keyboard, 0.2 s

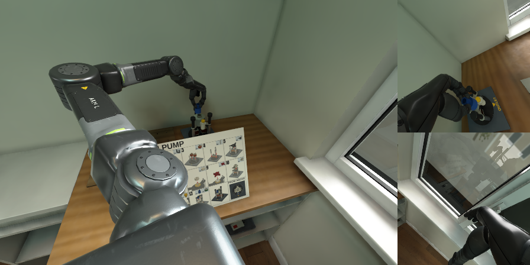R 498 175 -88, 0 100 0, 91 0 42, 96, tips 15 -12 123, 21 106 124, 4 106 125, -13 107 122, -28 104 102. L -3 386 649, 2 100 1, -83 2 -55, 9, tips 15 -32 124, 24 -56 125, 6 -56 125, -10 -43 56, -22 -42 51. Base. Head 65 41. Camera 1484, 0 65 76, 100 0 0

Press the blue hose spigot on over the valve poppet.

R> d1 L> d17 f13 w10 q3 x9
